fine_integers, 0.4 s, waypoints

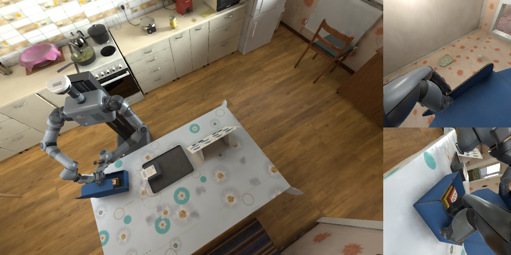R 585 -118 65, 53 0 -85, 0 100 0, 16, tips 16 30 123, 25 62 125, 6 62 125, -13 42 58. L 622 27 243, 94 0 -34, -34 1 -94, 1, tips 17 -36 123, 24 -54 125, 6 -54 124, -14 -43 56. Base. Camera 936 695 1403, -45 4 -89, 22 97 -7
58476,-11823,6541,29,25880,-31,1569,1644,2999,12315,2488,6222,12476,560,6214,12468,-1342,4162,5794,62204,2705,24300,-14546,14610,-10164,119,1677,-3638,12319,2411,-5410,12496,560,-5404,12357,-1353,-4255,5642,0,0,0

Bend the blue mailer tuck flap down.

58502,-11818,7460,30,25887,-32,3121,1645,2241,12313,2555,7078,12478,560,7061,12475,-1330,4038,6523,61368,2653,25295,-15116,15236,-9621,1691,1676,-2750,12313,2525,-6615,12410,560,-6443,12358,-1353,-4155,5992,7,1,-1
